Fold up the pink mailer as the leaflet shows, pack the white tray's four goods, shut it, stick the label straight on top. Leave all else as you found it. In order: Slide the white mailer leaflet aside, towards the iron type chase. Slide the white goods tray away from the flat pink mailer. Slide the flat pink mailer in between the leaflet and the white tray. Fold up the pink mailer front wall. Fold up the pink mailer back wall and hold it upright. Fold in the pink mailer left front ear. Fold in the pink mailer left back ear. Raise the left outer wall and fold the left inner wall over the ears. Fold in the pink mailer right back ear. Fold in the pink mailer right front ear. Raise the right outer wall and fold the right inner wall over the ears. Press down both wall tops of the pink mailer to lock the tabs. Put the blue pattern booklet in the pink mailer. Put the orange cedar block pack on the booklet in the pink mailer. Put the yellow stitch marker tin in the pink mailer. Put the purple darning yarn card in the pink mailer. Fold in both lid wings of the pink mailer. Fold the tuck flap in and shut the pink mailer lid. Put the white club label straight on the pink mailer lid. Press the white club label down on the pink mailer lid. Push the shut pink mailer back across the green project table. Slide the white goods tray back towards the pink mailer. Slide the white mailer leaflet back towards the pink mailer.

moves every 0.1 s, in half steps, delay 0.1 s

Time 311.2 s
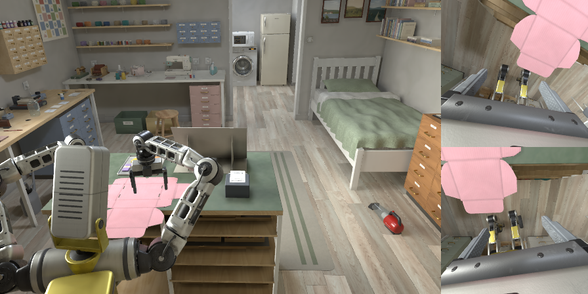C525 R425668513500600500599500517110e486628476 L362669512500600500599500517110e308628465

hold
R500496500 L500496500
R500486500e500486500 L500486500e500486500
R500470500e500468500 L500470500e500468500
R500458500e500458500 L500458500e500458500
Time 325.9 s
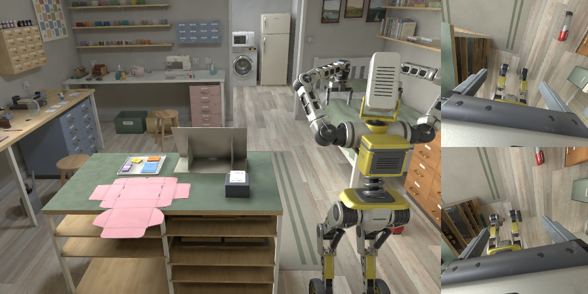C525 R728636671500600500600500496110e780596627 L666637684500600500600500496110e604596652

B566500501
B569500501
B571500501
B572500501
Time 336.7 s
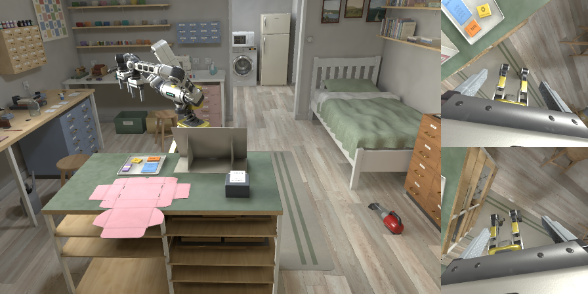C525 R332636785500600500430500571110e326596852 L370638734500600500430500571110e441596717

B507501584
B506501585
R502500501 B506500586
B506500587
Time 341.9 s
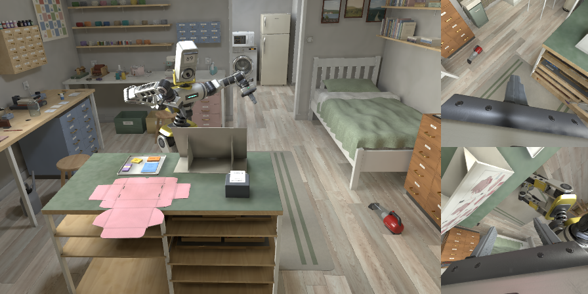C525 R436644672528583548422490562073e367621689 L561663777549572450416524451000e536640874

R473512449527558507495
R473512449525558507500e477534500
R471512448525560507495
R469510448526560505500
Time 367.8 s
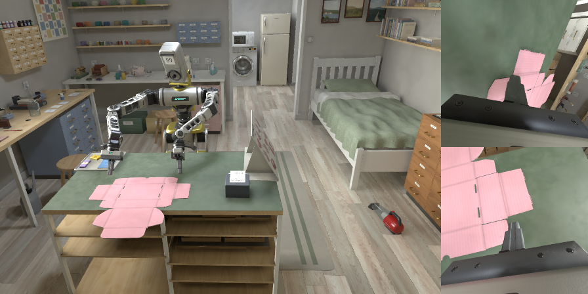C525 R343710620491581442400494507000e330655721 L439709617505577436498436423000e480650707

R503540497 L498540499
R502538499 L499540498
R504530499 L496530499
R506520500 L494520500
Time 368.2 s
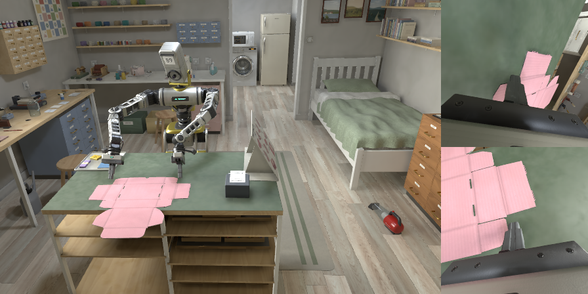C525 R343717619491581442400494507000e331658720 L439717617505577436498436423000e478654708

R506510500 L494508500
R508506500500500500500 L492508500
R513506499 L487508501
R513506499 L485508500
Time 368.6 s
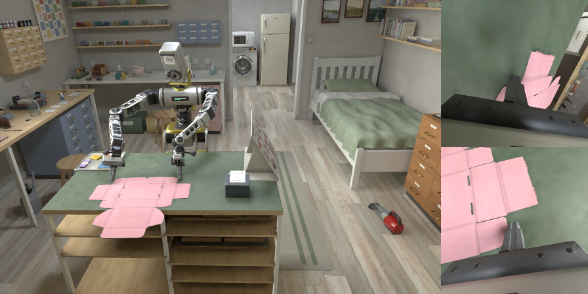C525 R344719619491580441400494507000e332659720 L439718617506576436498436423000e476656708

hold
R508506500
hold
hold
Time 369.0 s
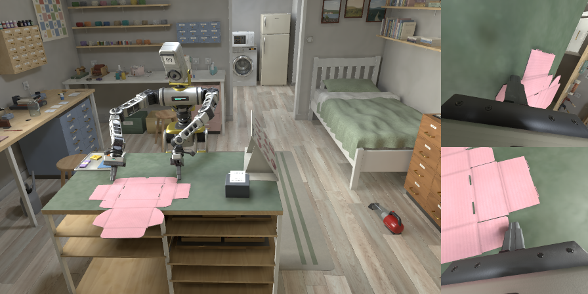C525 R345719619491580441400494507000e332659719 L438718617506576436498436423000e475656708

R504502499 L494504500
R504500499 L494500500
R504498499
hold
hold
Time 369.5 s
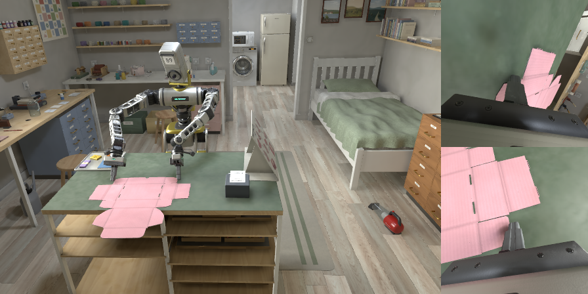C525 R345719619491581442400494507000e332659719 L437718617506577436498436423000e475656708

hold
B496500500
B485500500
B473500500
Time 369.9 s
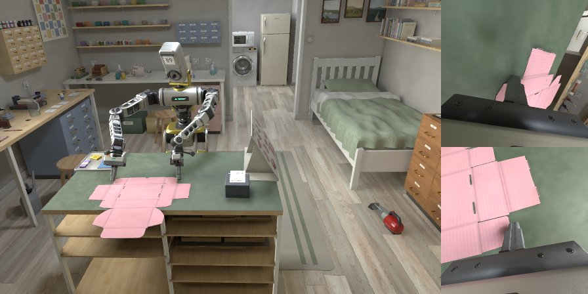C525 R345719620491581442400494507000e332658722 L437718618505577436498436423000e475656711

B471500500
B481500500
hold
hold
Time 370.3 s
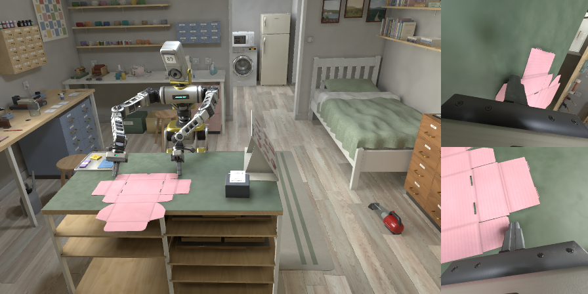C525 R345718631491581441400494507000e332658731 L437718628505577436498436423000e475656719

hold
L498500501
hold
hold
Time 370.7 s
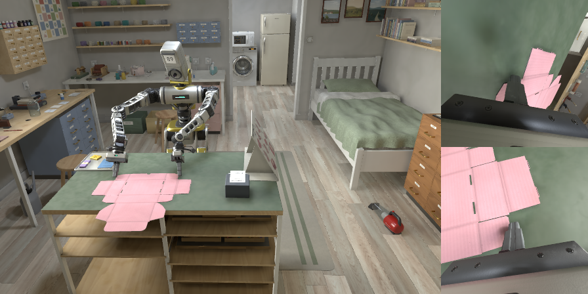C525 R345718630491581442400494507000e332658730 L437718628505577436498436423000e475656719

R508500515504500499500 L508500515504500499500
R518500532508500500500 L519500530508500500500
R529500552513500499500 L528500549512500501500
R534500565515500500500 L532502563516500500500
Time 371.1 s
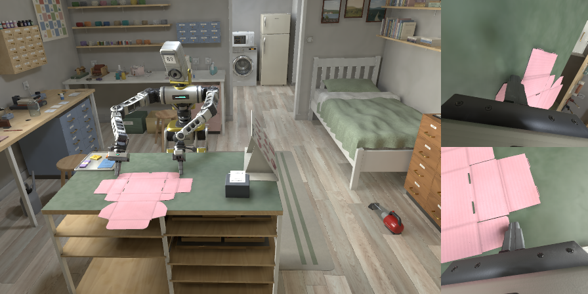C525 R349719636491584446400493507000e329657732 L441718634506580440498440420000e483652718

R534502574517502498500 L532502571519502499500
R533502577519502499500 L531502575519502499500
R530502579519500499500 L529502576519500499500
R528502580519500499500 L526502578521500500500
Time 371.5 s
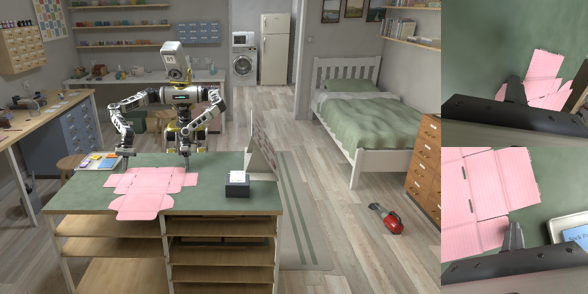C525 R356719653491590457400493507000e324655736 L448719649506587451497451413000e497646719

R525502582521502498500 L522502579520502501500
R523502581521502498500 L520502578518502501500
R519502580519502499500 L518502578519500499500
R517502581519500499500 L514502578521500500500
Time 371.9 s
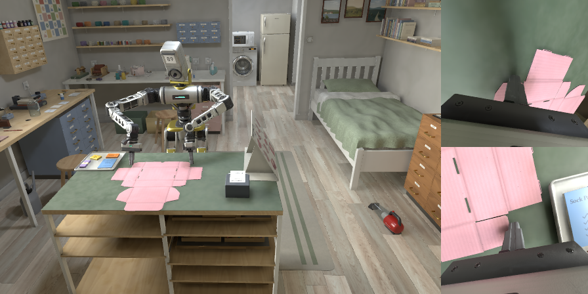C525 R361719670491595471401492507000e319653740 L452719666506593463496464407000e507643721

R515502581519500497500 L512502578521502500500e530484512
R513500580517502498500 L512504578519502499500
R513500580515502498500 L509504579517500498500
R511502582515502498500 L509504579516500500500
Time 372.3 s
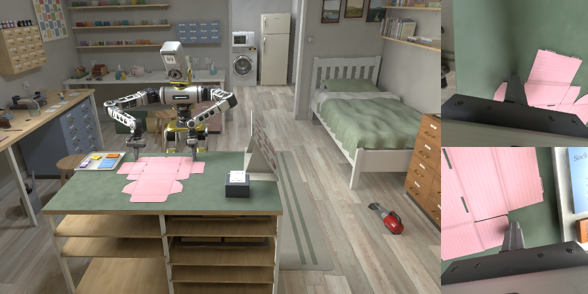C525 R363719688491598482401492507000e315653745 L455719683506597475495476403000e513640724

R511502582517502498500e482492522 L507504579516500500500
R509502581517500498500e484490520 L505504578517500498500
R507502579515500498500 L506504576517500498500
R506502574515502498500 L503504571515502500500
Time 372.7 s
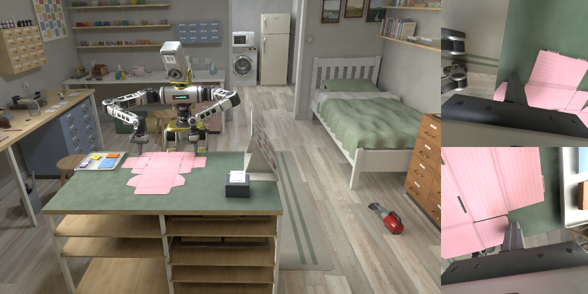C525 R365720705492599493400492506000e311652750 L457719700507599486494486401000e518639726

R506502560513502499500 L502504559512502501500
R505500541509500498500 L503504542508500500500
R500498523 L504502522
R494496507 L506500508
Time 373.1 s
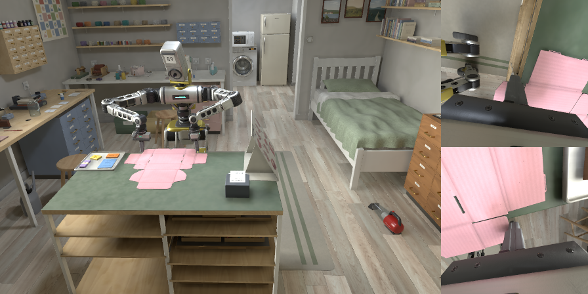C525 R366720714492600500400492506000e310652752 L458719709507599491494492401000e520639727

R490498499 L508500500
R492504500 L509504496
R496512501 L505512497
R502516501 L498516499
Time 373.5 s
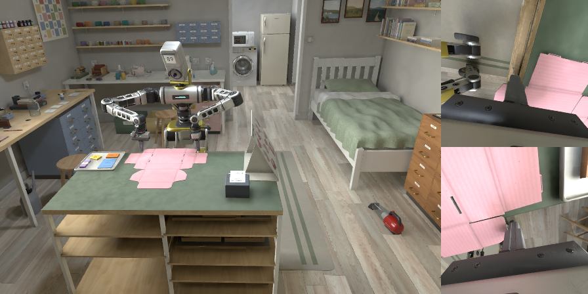C525 R364720715493600500400493506000e309652754 L459720709507599492494492400000e521640728

R507512498 L492512500
R509504498 L492504500
L494500500
R502500501
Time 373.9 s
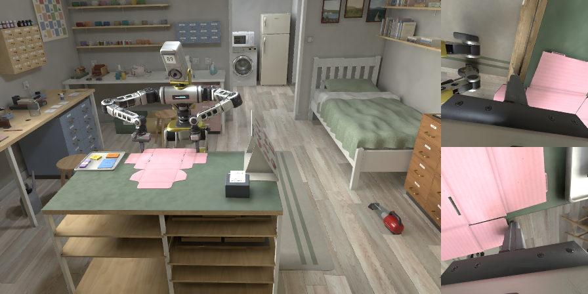C525 R366722715493600500400493506000e310653752 L458722709507599492494492400000e520641727

hold
hold
R502500515502500501500 L500500516504500499500
R503500534506498500500 L502500538506498500500
R502500552509498498500 L500500560510496501500e505496504
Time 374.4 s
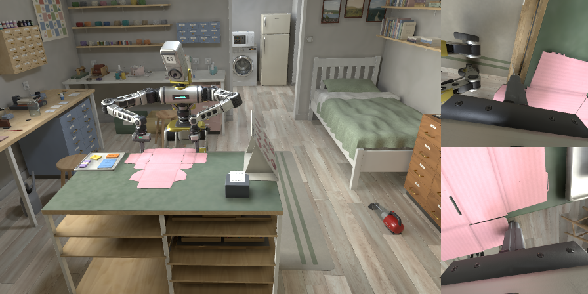C525 R366722717492600501400492506000e309653753 L458722711507600494494494400000e520641727

R501498565511498499500 L500500575513496499500
R501498556508498500500 L499500564511498499500
R501500540 L500500546508498500500
R502500521502498501500 L499500525
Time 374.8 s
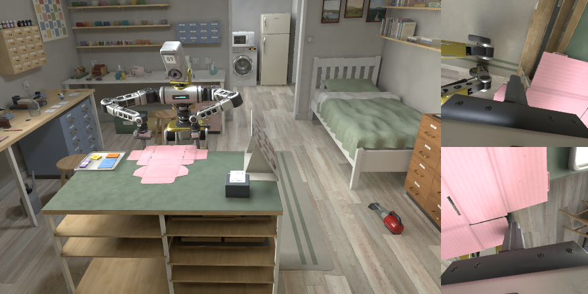C525 R366722729493599507400492504000e307653758 L458722725508600501496501400000e521641728

R502500509 L499500512
R501500502
hold
hold
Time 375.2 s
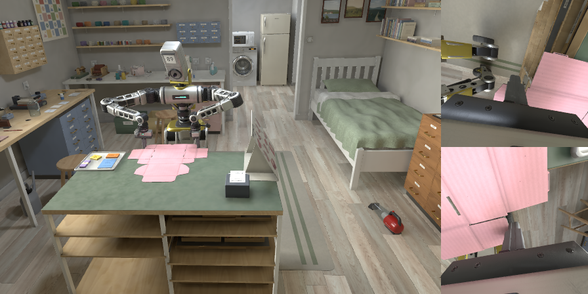C525 R366722731492599507400492503000e307653758 L458722727508600503497503400000e521641728

R499496498 L502496499
R495490496 L505492497
R490482491 L509486496
R489472487 L509482496
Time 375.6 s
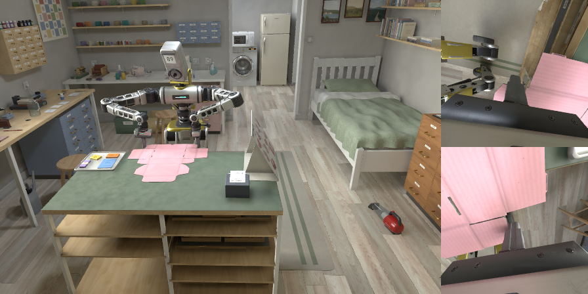C525 R365719730492599507400492503000e306652759 L459720727507600503497503400000e523640729

R499462481 L499480498497500503500
R513458475498500499521 L485478502492502508500
R534468460494500498500 L468478512487502511500
R551482444490500497540e532490443 L450480522484500512500
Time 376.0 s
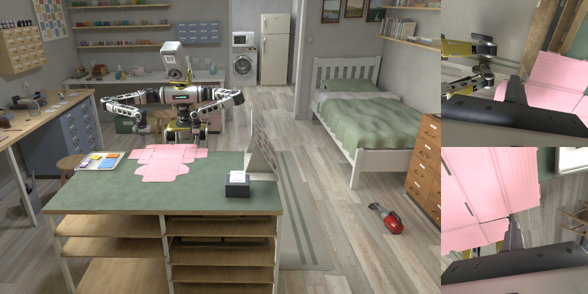C525 R368712724493600505400493503021e308650755 L456715728502600497496497400000e523638730

R565496431487500496527 L430490535482500512500
R570504426483500495535 L417500546480502511500e416500458
R572508427481500495500 L413504551480502511500
R572508427483500495518 L420506550483502510500
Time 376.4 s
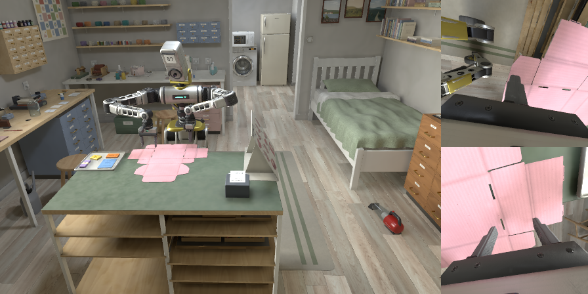C525 R380711711496600496400496504075e316650744 L442714735495599484496484401000e513638724

R564508435485500496500 L430506543483500508500
R552510448487500496507 L441510532485500508500
R535520464490500497500 L456520515483502508500
R523530475492500498500 L469534498479502507500
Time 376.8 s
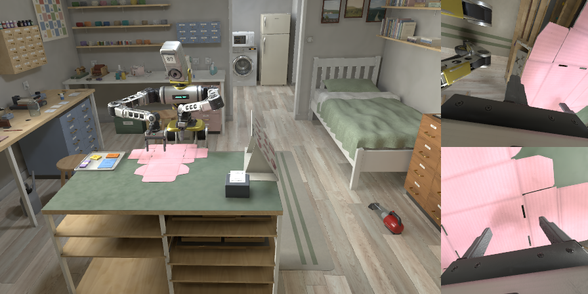C525 R394714697498599485400499504100e328652732 L427717744488595471496470405000e488643718

R512532487 L475544487477502508500
R503528497 L476550483475504508500
R500522500 L481542486479504507500e460528503
R499522502 L487530488484502504500
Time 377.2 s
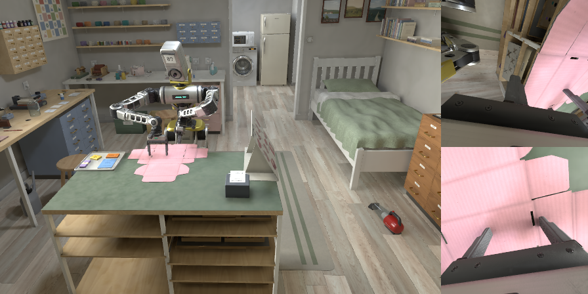C525 R395719695499598482400500504099e330655731 L422727741482588455496454411000e478650718

L494516492491500504500
R498524501 L497508495
hold
hold
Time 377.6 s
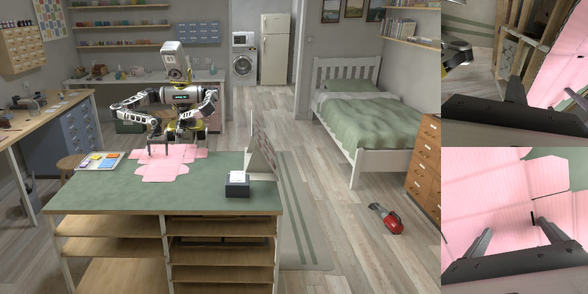C525 R395719695499598482400500504099e329655731 L421729740481585452497450413000e476652718

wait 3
L499500496
hold
hold
L501500498
hold
hold
L498496491
